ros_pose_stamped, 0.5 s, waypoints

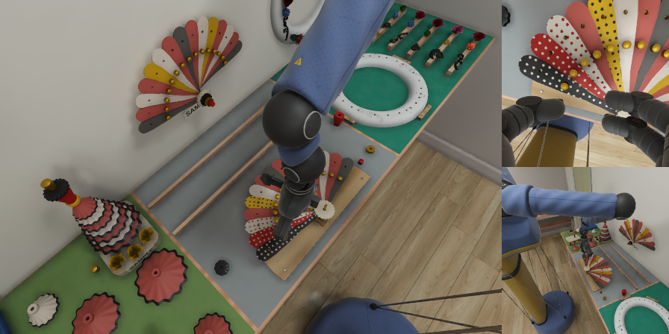R 513 -55 904, 0 2 -100, 23 -97 -2, 42, tips 0 -34 159, 15 30 159, -15 30 159. Base. Camera 377 166 1590, 40 -32 -86, -72 -69 -8
pose: {position: {x: 0.5127, y: -0.0547, z: 0.9037}, orientation: {x: -0.993, y: -0.118, z: -0.004, w: 0.010}}
gripper: {position: 0.0422}
thumb: {thumb_x: 0.0000, thumb_y: -0.0344, thumb_z: 0.1590}
index: {index_x: 0.0152, index_y: 0.0303, index_z: 0.1595}
middle: {middle_x: -0.0152, middle_y: 0.0303, middle_z: 0.1595}
base: {forward: 0.0000, left: 0.0000, turn_left: 0.000}

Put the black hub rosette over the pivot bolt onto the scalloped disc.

pose: {position: {x: 0.5787, y: 0.1310, z: 0.8949}, orientation: {x: -0.980, y: -0.200, z: -0.004, w: 0.001}}
gripper: {position: 0.0408}
thumb: {thumb_x: 0.0000, thumb_y: -0.0324, thumb_z: 0.1590}
index: {index_x: 0.0152, index_y: 0.0313, index_z: 0.1605}
middle: {middle_x: -0.0152, middle_y: 0.0313, middle_z: 0.1605}
